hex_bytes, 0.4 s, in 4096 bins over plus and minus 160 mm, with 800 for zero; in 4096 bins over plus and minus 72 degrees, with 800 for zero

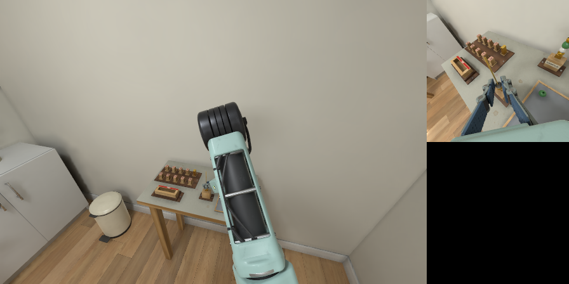R -33 650 625, -48 68 56, 76 0 65, 19. Base. Camera 754, 0 52 85, 100 0 0

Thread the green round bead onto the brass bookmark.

800800800803803803C5F800800800
